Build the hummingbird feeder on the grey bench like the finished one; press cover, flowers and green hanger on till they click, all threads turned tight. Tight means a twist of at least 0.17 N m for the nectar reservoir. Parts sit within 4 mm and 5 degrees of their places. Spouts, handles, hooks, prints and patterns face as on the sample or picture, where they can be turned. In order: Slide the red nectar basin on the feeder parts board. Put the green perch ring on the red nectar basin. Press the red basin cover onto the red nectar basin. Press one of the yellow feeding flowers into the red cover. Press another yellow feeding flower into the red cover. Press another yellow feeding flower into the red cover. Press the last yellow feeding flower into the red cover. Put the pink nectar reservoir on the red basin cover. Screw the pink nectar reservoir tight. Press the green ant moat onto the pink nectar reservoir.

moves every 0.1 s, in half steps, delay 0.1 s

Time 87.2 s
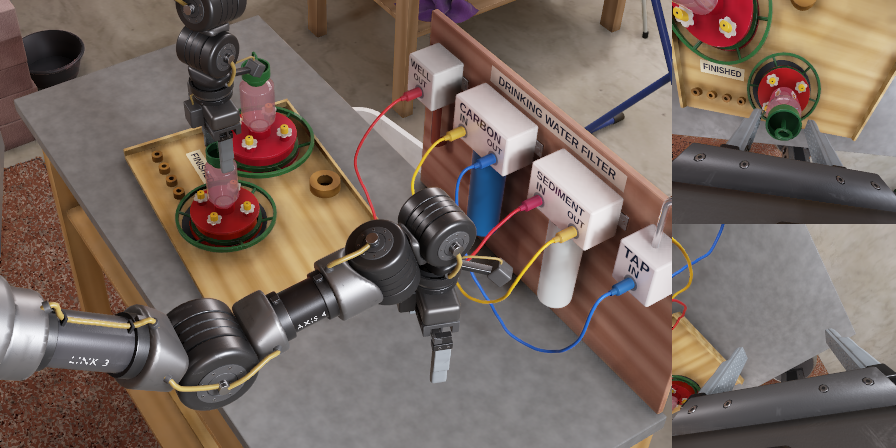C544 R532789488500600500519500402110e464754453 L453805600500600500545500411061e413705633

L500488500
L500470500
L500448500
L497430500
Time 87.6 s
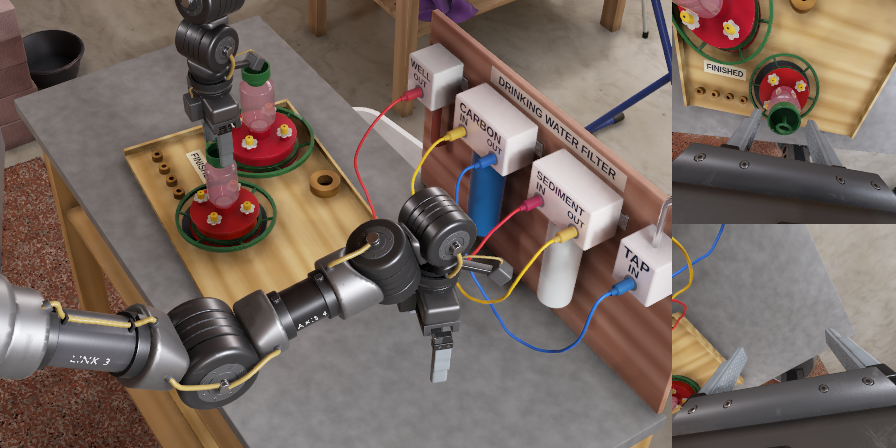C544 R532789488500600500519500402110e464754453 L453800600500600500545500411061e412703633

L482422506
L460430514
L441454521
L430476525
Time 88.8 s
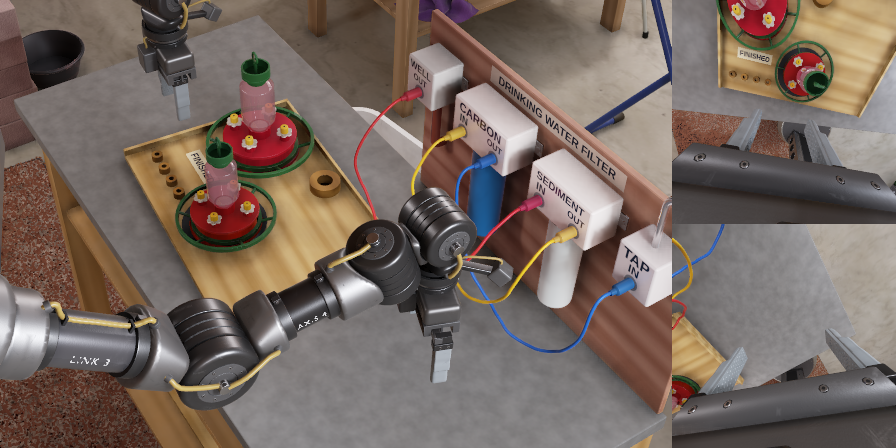C544 R532789488500600500519500402110e464754453 L437782606500600500545500411061e391695640

hold
hold
hold
hold
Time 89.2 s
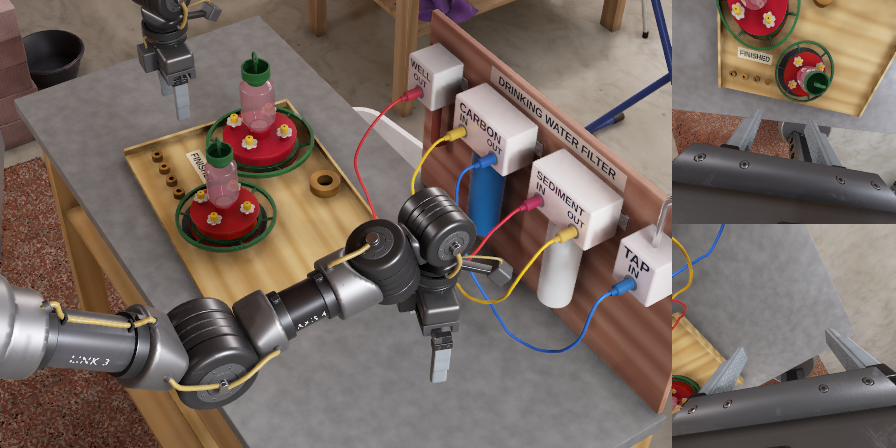C544 R532789488500600500519500402110e464754453 L436782606500600500545500411061e391695640

hold
hold
hold
hold
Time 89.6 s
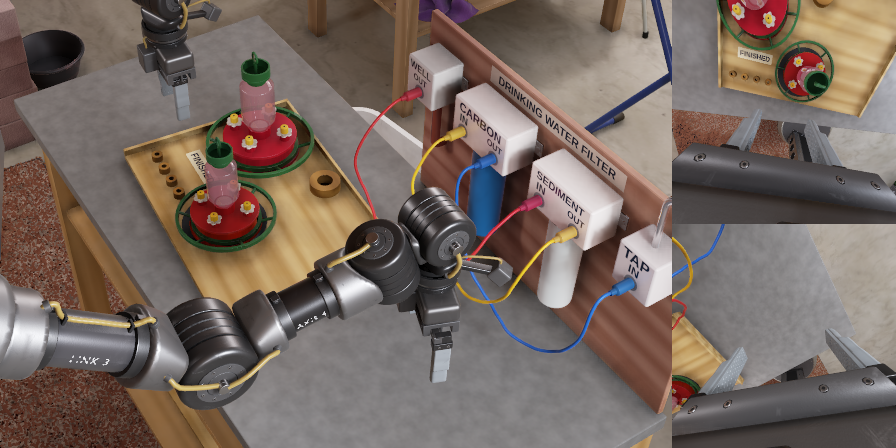C544 R532789488500600500519500402110e464754453 L436782606500600500545500411061e391695640

done
